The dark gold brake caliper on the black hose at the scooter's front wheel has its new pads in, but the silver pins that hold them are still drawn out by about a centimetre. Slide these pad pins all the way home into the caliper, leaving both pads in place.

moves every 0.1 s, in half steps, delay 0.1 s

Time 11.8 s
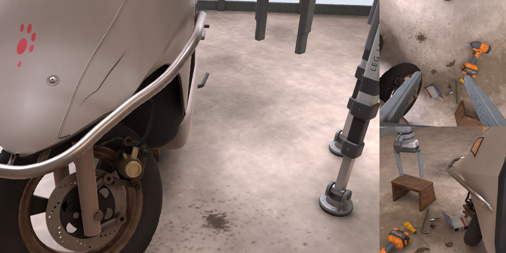C530 R536561426500600500563500422080e569426458

hold
R500504500
R500512500e500512500
R500524500e500524500
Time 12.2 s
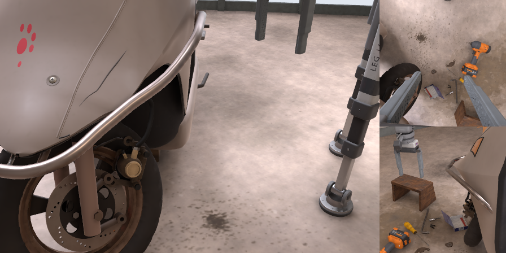C530 R536562426500600500563500422080e569426458

R500538500e500538500
R500548500e500548500
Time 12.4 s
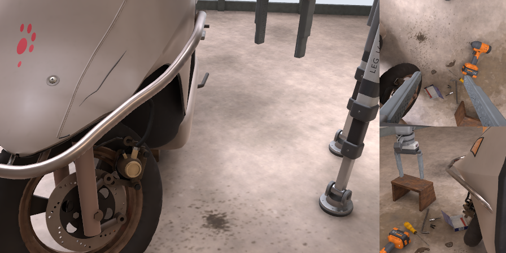C530 R536564426500600500563500422080e569428458

R500560500e498558499
R500552500e500550500
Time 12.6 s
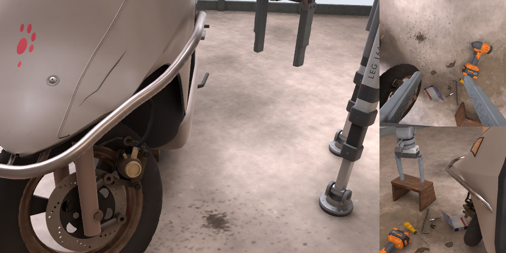C530 R536568426500600500563500422080e569433458

R500548500e500548500
R500548500e500548500
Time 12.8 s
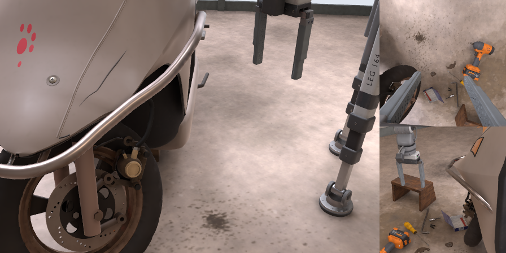C530 R536574426500600500563500422080e568438458

R500548500e500546500
R500542500e500542500
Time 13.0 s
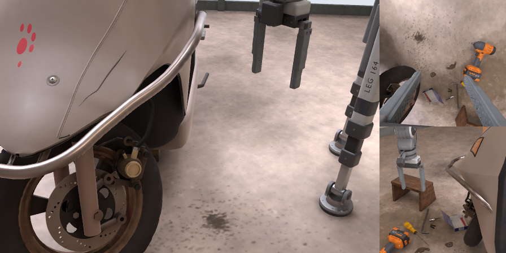C530 R536579426500600500563500422080e568443458

R500542500e500542500
R500542500e500542500
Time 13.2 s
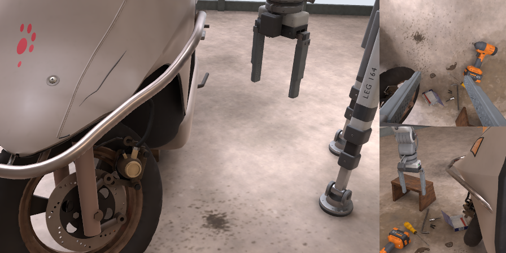C530 R536583426500600500563500422080e568447458

R500538500e500540500
R500542500e500542500
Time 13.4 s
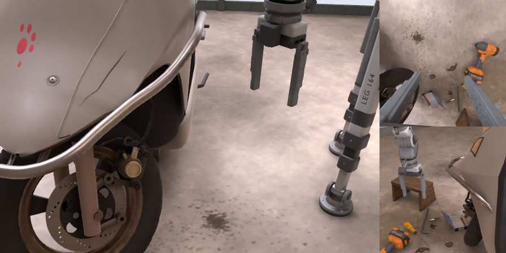C530 R536588426500600500563500422080e568452458

R500544500e500542500
R500540500e500540500
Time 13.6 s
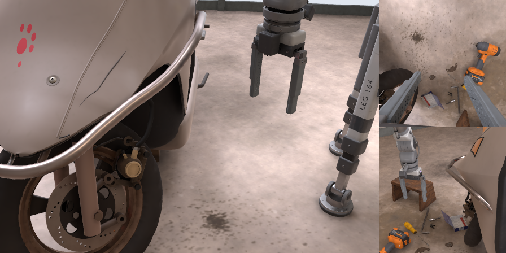C530 R536591426500600500563500422080e568455458

R500538500e500540500
R500542500e500542500
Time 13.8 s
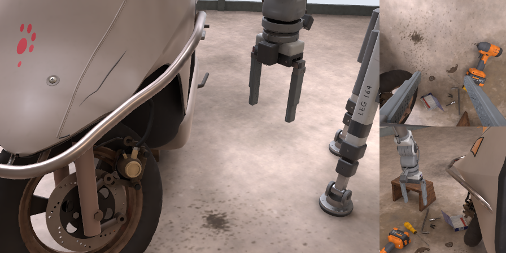C530 R536596426500600500563500422080e568460458

R500540500e500540500
R500534500e502534501
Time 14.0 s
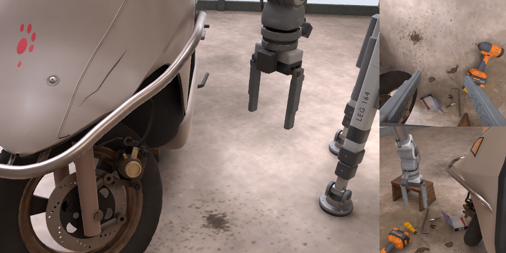C530 R536600426500600500563500422080e568464458

R500522500e504524502
hold
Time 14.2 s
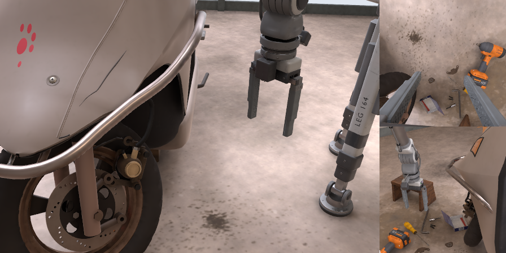C530 R536603426500600500563500422080e569467458

hold
hold
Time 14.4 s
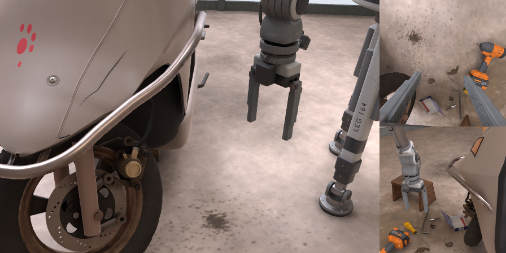C530 R536605426500600500563500422080e569469458

hold
hold
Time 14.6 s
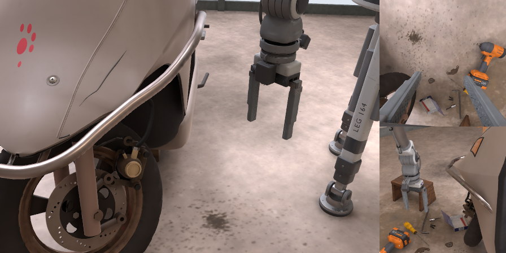C530 R536604426500600500563500422080e569469458

R497502501499500502500
R485506504496504509500
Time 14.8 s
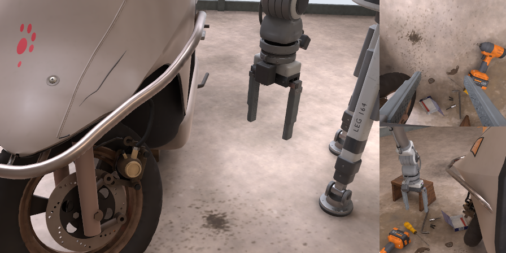C530 R536604426500600500563500422080e569469458

R467512508490510515500
R449516512486514524500
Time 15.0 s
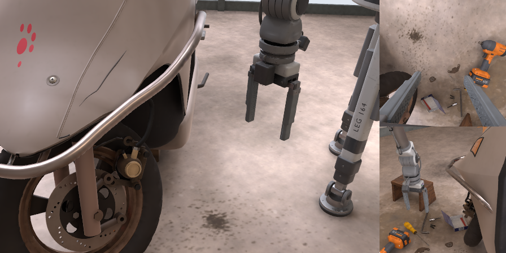C530 R534605427496600498562501421080e569469458

R436518519484518528500
R431516521483518529500
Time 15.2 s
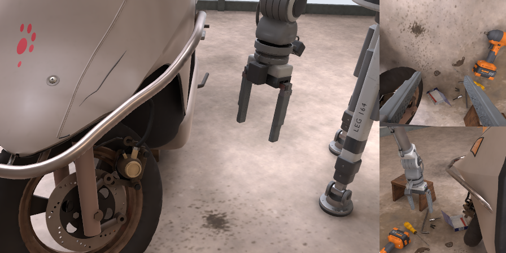C530 R529607428488599493557502418080e569469458

R427516524480518530500
R430516523480518530500
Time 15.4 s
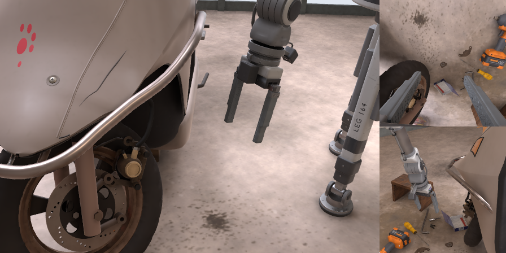C530 R522608430478597489552502415080e568470458

R430516523482518531500
R430514523482518531500
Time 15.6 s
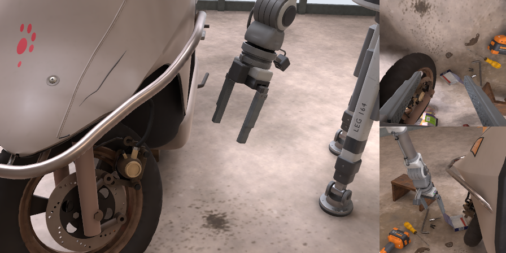C530 R515610432467593484546501411080e568472459

R429516525482518531500
R430516523482518531500
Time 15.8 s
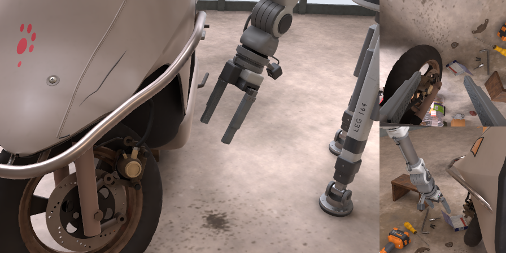C530 R508611435456588481541500409080e568476458

R431516521482518531500
R430516519482518531500
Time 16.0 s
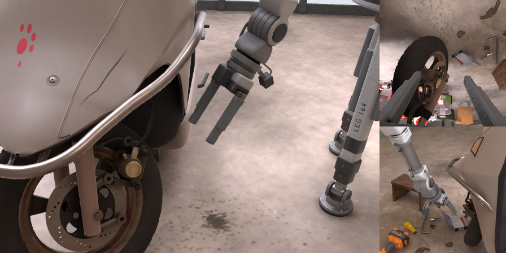C530 R501613437446582478535498406080e567481457

R428518518482518531500
R431522512483518529500
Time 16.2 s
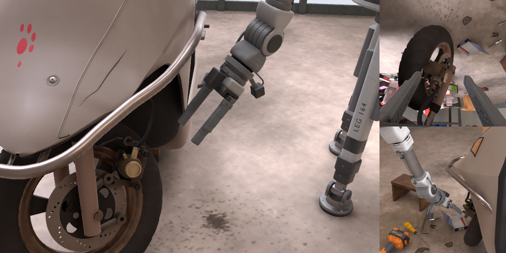C530 R494615439437574477530496405080e567487457

R436524508483516529500
R448522501486514524500
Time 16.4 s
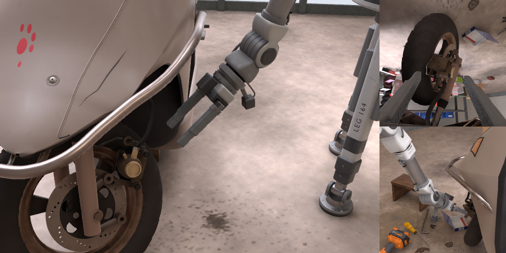C530 R487617440429566477524493403080e567495457

R462516496489510517500
R479508496
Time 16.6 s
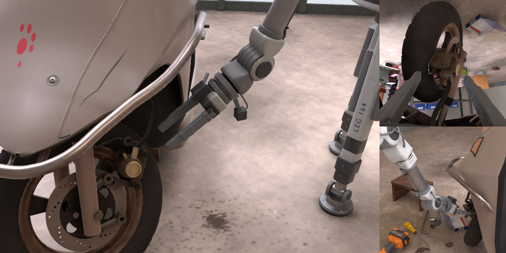C530 R482619440423559477521490403080e568503458

hold
hold
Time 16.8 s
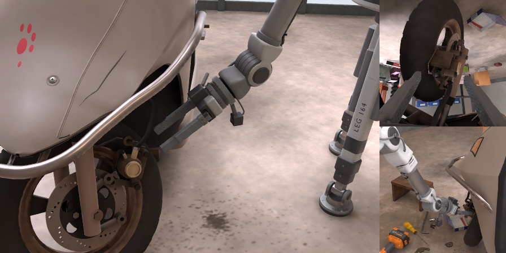C530 R480620440421557477520489403080e568506458

hold
R482516495
R464530491
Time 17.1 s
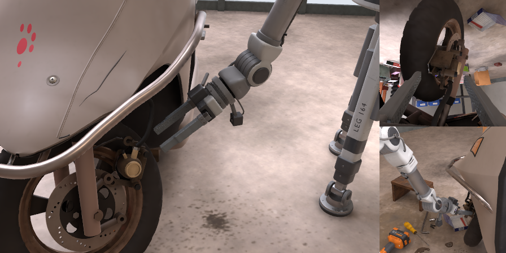C530 R480620440421557478520489403080e568507458

R462534492
R471524492
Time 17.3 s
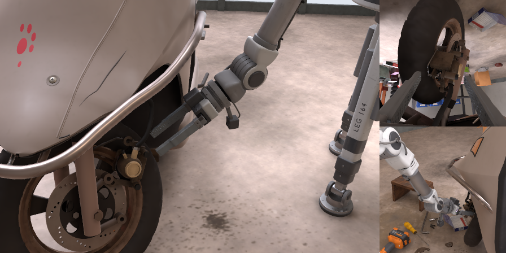C530 R477623439421557478520489403080e568511460

R478516495
R482512495
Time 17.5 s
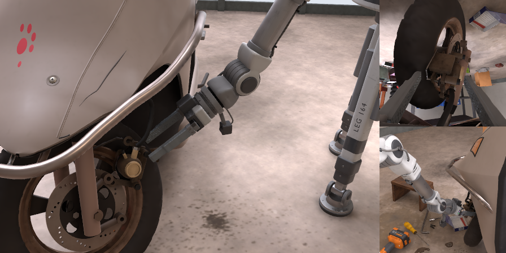C530 R474625438421557478520489403080e569516462

R487508494
R492506489
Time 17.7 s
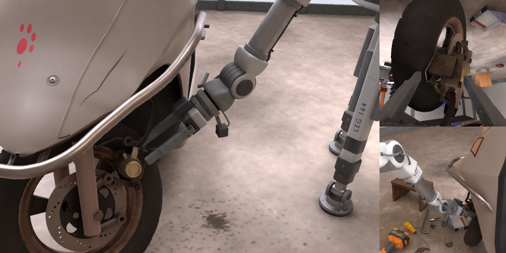C530 R472626438421557478520489403080e569519464

R496504489
R496504487498500499500
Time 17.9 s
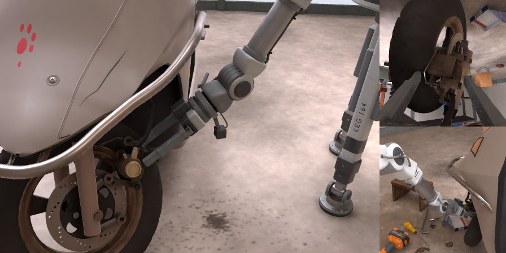C530 R471627437421557478519489402080e569521464

R496504489
hold
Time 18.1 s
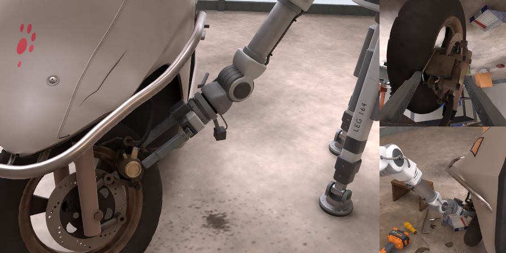C530 R471627436421558478519489402080e570522464

R497502492499498502478
hold
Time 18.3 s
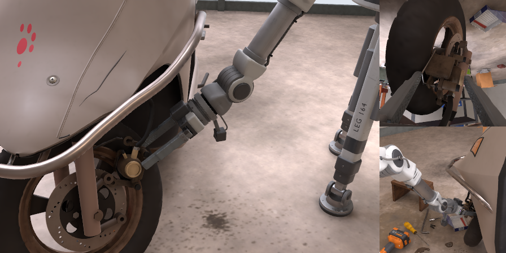C530 R471628435421558479518489402080e570522464

hold
R496498498
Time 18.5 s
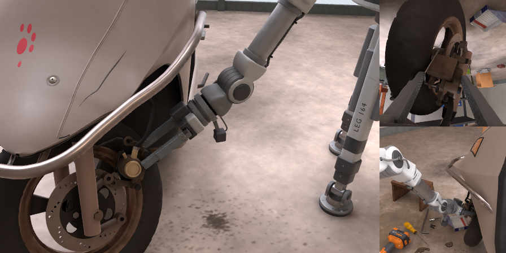C530 R471628435421558478519489402063e571523464

R496498500498500499500
hold
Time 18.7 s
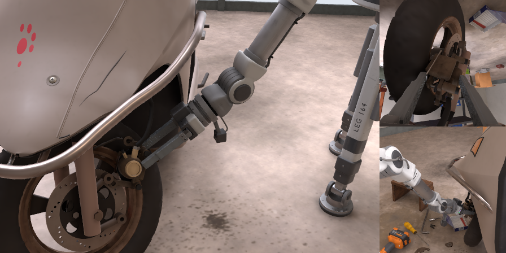C530 R471628435421558478519490402061e571523464

R496498500498500499495
hold
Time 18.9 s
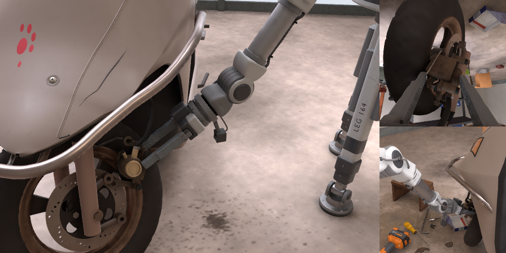C530 R471628435421558478520489402061e570523464

hold
hold
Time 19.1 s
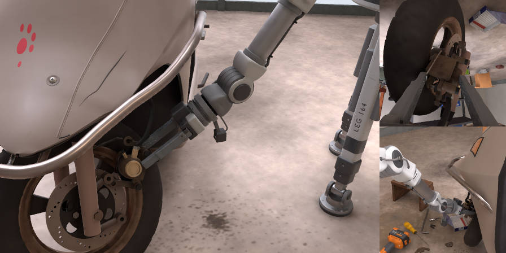C530 R471628435422558478520490403061e570523464

hold
R500500500500500500500
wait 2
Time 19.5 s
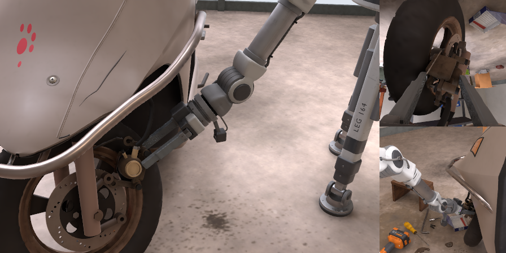C530 R471628435422558478520490402061e570523464

hold
R500500500498500499514
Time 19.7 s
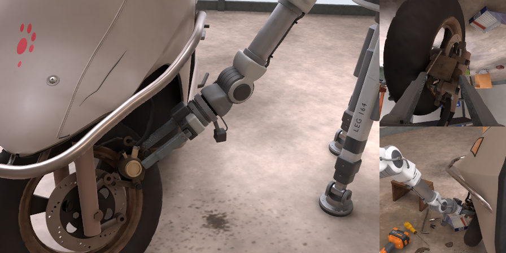C530 R471628435422558478520490402060e571523464

hold
hold
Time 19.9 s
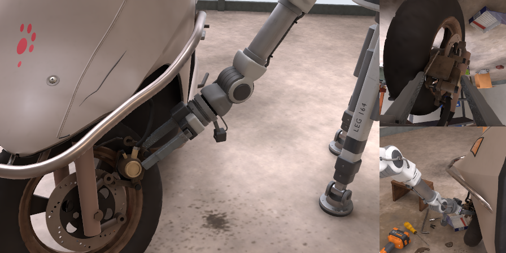C530 R471628435422558478520490402074e570523464

hold
R502498501
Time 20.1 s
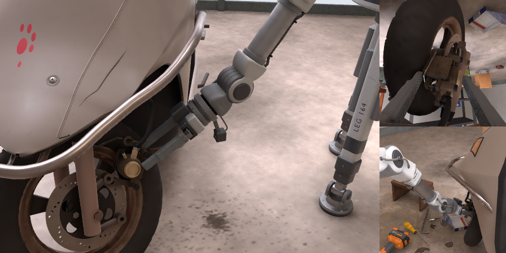C530 R471628435422558478520489403075e570522464

R505494503499500502500
R513484505499502502505
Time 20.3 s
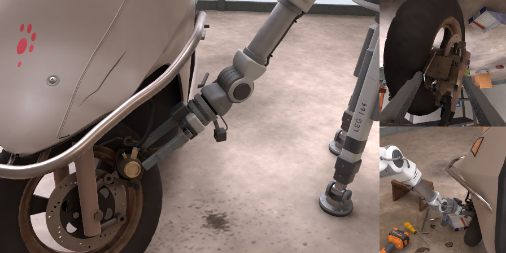C530 R471628435422558478520489403075e570522464

R529474508
R546462510
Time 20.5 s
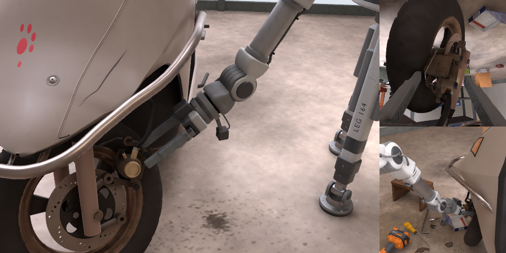C530 R473626435421557478519489402080e570520463

R563456509
R566454506
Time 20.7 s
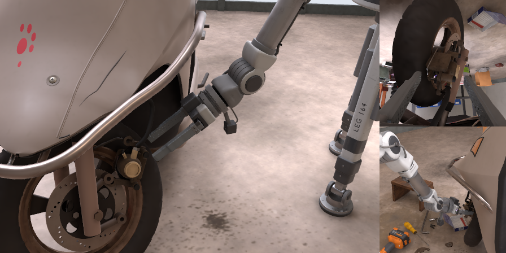C530 R478622437421557478519489402080e569513459

R556460504
R539472502
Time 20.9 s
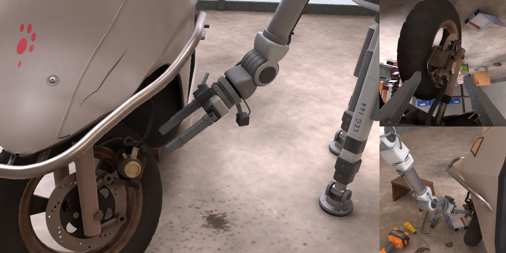C530 R485617437421558478519489402080e570504456

R520486501
hold
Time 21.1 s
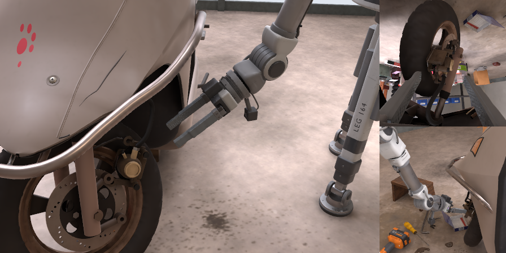C530 R488615437421558478519489402080e570500454

hold
hold
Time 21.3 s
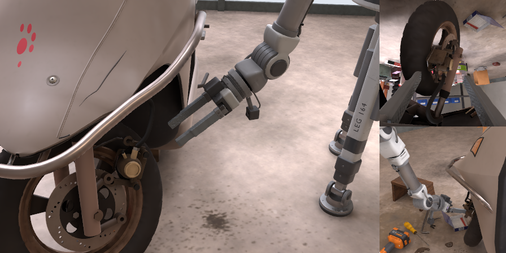C530 R488615437421558478519489402080e571499453

hold
hold
